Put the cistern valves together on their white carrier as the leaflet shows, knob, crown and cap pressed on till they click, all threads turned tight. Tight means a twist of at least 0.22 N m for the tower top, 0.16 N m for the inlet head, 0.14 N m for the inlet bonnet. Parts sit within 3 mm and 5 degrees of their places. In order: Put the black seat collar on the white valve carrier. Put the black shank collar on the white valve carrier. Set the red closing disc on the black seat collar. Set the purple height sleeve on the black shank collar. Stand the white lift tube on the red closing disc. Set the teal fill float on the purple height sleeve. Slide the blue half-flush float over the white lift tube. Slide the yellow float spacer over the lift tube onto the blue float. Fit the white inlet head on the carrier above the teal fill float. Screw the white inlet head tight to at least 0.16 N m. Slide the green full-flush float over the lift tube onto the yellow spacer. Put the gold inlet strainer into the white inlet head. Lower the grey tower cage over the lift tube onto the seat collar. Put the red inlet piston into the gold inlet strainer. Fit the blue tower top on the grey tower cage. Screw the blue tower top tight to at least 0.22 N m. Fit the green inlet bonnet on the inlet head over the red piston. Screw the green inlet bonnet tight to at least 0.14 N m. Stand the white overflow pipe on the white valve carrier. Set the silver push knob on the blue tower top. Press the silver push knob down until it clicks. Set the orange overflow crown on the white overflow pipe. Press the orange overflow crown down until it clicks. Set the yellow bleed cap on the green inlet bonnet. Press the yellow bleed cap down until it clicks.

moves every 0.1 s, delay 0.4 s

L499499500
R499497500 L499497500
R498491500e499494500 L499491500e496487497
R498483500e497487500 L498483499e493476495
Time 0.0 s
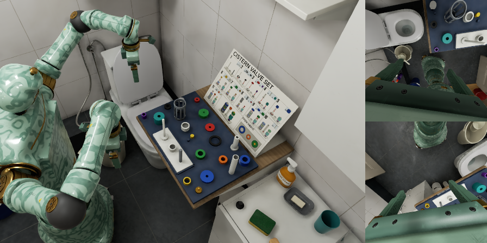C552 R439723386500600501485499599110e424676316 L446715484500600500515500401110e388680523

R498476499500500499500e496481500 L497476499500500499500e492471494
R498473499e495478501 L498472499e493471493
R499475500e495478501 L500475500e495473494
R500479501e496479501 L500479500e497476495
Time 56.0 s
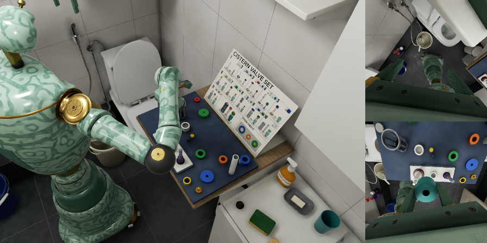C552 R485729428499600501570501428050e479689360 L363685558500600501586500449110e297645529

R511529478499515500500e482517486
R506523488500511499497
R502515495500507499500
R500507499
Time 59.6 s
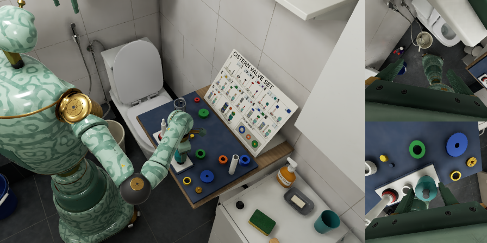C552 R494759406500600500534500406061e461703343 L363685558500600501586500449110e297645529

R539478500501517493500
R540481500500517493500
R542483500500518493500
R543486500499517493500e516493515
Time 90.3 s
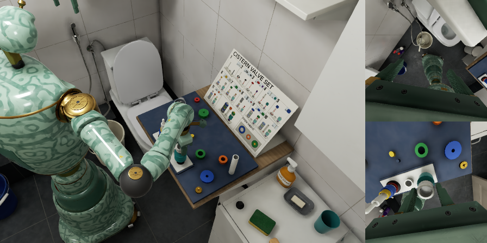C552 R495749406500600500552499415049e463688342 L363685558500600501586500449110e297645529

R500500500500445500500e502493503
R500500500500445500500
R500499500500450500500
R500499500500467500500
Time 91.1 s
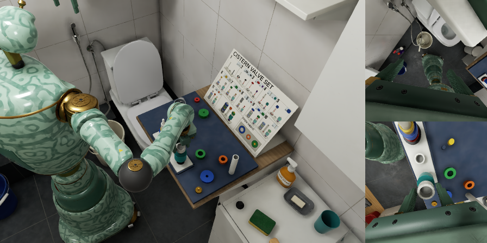C552 R495749406501600500585500552049e464680343 L363685558500600501586500449110e297645529

hold
hold
R500500500500504500494e500504500
R500500499500522500500e500507500
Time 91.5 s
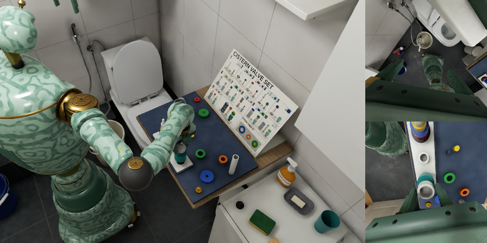C552 R495749406500600500579500561039e464680343 L363685558500600501586500449110e297645529

R500500499500541500500
R500501499500551500500
R500501500500553500500e500509500
R500501500500553501500
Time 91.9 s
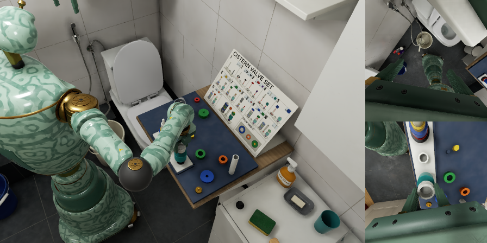C552 R495749406501600500582499557039e464680343 L363685558500600501586500449110e297645529

R500501500500553500500e499510498
R500501499500553500500
R500501499500553500500e500510500
R500501499500553500500
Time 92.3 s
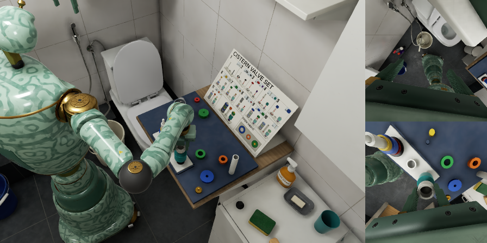C552 R495749406501600500599499488039e463683342 L363685558500600501586500449110e297645529

R500501499500553500500e499511499
R500501499500554500500
R500501499500554500500
R500501499500553500500e499511500 Le501500500
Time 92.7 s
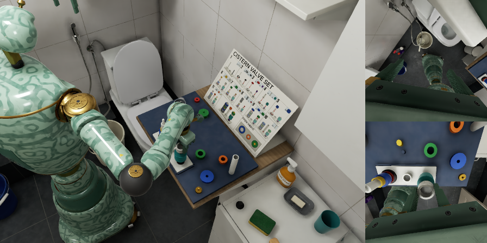C552 R495749406501600499563499422039e463687342 L363685558500600501586500449110e297645529

R500501499500553500500
R500501499500553500500
R500501499500553500500e498512500
R500501499500554499500
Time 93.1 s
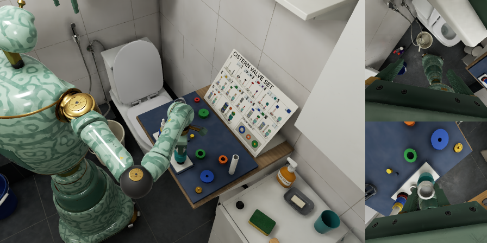C552 R495749406500600499490499400039e463690342 L363685558500600501586500449110e297645529

R500501500500554499500e498513500
R500501500500553500500
R500501500500553500500e498515501
R500501499500554499500
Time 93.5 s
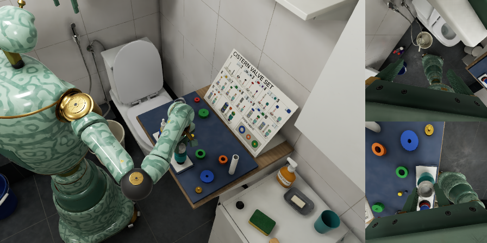C552 R495749406500600499424499435039e463695342 L363685558500600501586500449110e297645529

R500501499500553500500e497517502
R500501499500553500500
R500501500500550499500
R500501500500532499500
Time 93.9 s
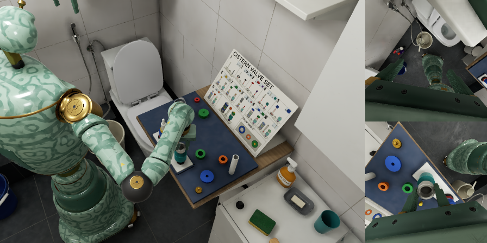C552 R495750406499600499400499506039e462700343 L363685558500600501586500449110e297645529

hold
R500501500500502500500
hold
hold
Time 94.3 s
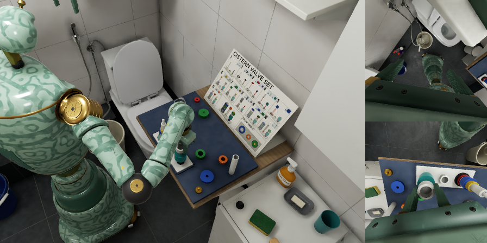C552 R494750406499600500429500571039e462706344 L363685558500600501586500449110e297645529

R500501500500499500510
hold
hold
hold
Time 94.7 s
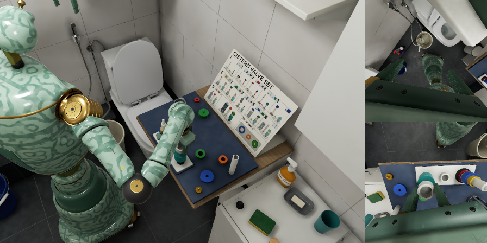C552 R494750406499600500433500574039e462707344 L363685558500600501586500449110e297645529

R499499499500496499500
R499499499500478499500e499497498
R500499500500459500500
R500499500500449501500
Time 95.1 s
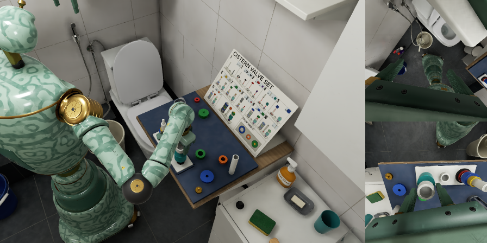C552 R495750406499600500433500574049e462707344 L363685558500600501586500449110e297645529

R500499500500448500500e501488497
R499499500500447500500
R499499500500447500500
R500500499500447500500e501487498
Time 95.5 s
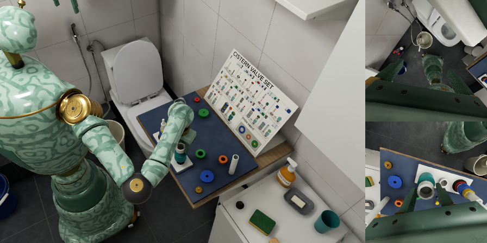C552 R494750406500600500410500543049e462705344 L363685558500600501586500449110e297645529

R500500499500447500500
R500499500500447500500e501490499
R500499500500448500500
R500500500500447500500
